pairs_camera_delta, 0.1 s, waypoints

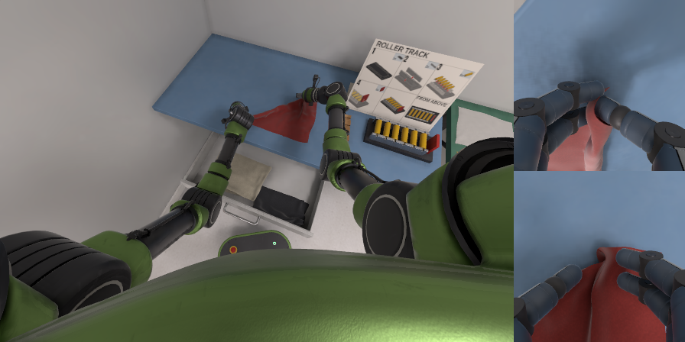R 253 -382 976, 3 -33 94, 100 5 -2, 30, tips 0 -24 146, 12 23 147, -12 23 147. L -65 -244 934, 9 5 99, -38 -92 8, 0, tips 0 1 140, 12 -5 143, -12 -6 144. Base. Head -9 66. Camera 1584, 0 -41 -91

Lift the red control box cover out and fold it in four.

R: position x=+2 y=+5 z=-30 rotation rx=-1.6 ry=-0.2 rz=+0.5 grip=+2 thumb thumb_x=+0 thumb_y=+1 thumb_z=+0 index index_x=+0 index_y=+1 index_z=+0 middle middle_x=+0 middle_y=+0 middle_z=+0 | L: position x=+0 y=+0 z=+0 grip=+1 thumb thumb_x=+0 thumb_y=-17 thumb_z=-11 index index_x=+0 index_y=+15 index_z=-8 middle middle_x=+0 middle_y=+18 middle_z=-9 | base forward=+0 left=+0 turn_left=+0.0 | head pan=+0.5 tilt=-0.1
